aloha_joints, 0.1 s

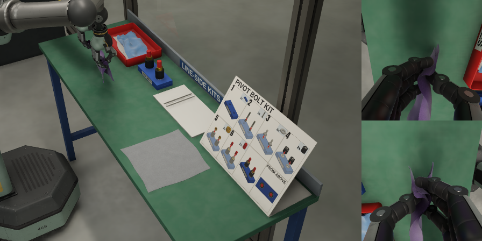R joints 111 52 -117 122 -74 5 -21, 443 -261 126, 0 1 -100, -100 2 0, 0, tips 0 -8 143, 23 0 143, 0 8 148, -23 -4 144. L joints 106 -2 -108 95 -70 14 7, 448 -79 125, 0 1 -100, 100 0 0, 0, tips 0 15 143, 23 7 143, 0 -2 147, -23 4 143. Torso joints 743. Base. Camera -161 -1881 1224, 40 65 -64, 85 -52 0
[1.842, -0.038, -1.885, 1.658, -1.229, 0.242, 0.122, 0.00, 0.000, 0.015, 0.143, 0.023, 0.007, 0.143, 0.000, -0.002, 0.147, -0.023, 0.004, 0.143, 1.943, 0.910, -2.047, 2.137, -1.296, 0.095, -0.364, 0.00, 0.000, -0.008, 0.143, 0.023, 0.000, 0.143, 0.000, 0.008, 0.148, -0.023, -0.004, 0.144, 0.743, 0.000, 0.000, 0.000]

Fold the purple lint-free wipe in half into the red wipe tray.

[1.842, -0.038, -1.885, 1.657, -1.229, 0.242, 0.122, 0.00, 0.000, 0.006, 0.140, 0.023, 0.008, 0.142, 0.000, 0.007, 0.143, -0.023, 0.005, 0.143, 1.943, 0.911, -2.047, 2.137, -1.296, 0.095, -0.365, 0.00, 0.000, 0.004, 0.137, 0.023, 0.000, 0.144, 0.000, -0.007, 0.142, -0.023, -0.006, 0.143, 0.743, 0.000, 0.000, 0.000]
